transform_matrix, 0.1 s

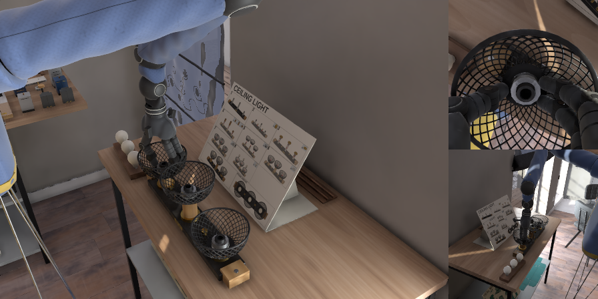R 559 -52 107, 0 0 -100, 46 -89 0, 42, tips 0 -33 177, 15 31 178, -15 32 178. Base. Camera 179 -1085 877, 42 72 -55, 86 -51 -2
matrix: 0.887 0.461 0.003 0.559 0.461 -0.887 0.004 -0.052 0.005 -0.002 -1.000 0.107; gripper: 0.042; thumb: 0.000 -0.033 0.177; index: 0.015 0.031 0.178; middle: -0.015 0.032 0.178
base: 0.000 0.000 0.000

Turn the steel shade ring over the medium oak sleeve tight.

matrix: 0.630 0.777 0.000 0.559 0.777 -0.630 0.007 -0.052 0.005 -0.004 -1.000 0.107; gripper: 0.036; thumb: 0.000 -0.027 0.177; index: 0.015 0.026 0.178; middle: -0.015 0.026 0.178
